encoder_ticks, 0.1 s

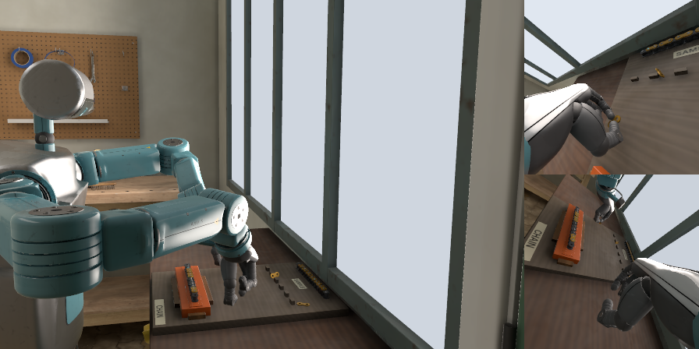R joints 107 72 -96 119 98 -52 -10, 469 -241 90, 0 0 -100, 58 82 0, 12, tips 18 28 106, 17 66 108, 6 43 74. L joints 109 19 -109 109 66 -101 138, 503 118 39, 2 2 -100, -67 -74 -3, 0, tips 18 -35 106, 19 -55 108, 7 -44 64. Torso joints 233. Base. Camera 310 -1067 445, 24 96 -13, 97 -24 1
3268,2866,952,3397,3161,1455,1931,12,18,28,106,17,66,108,6,43,74,3291,2260,812,3284,2802,896,3619,0,18,-35,106,19,-55,108,7,-44,64,233,0,0,2048

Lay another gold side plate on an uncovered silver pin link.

3265,2864,950,3395,3160,1458,1930,12,18,27,106,17,66,108,6,43,74,3314,2222,816,3369,2780,922,3583,0,18,-38,104,20,-52,106,7,-44,64,235,0,0,2048
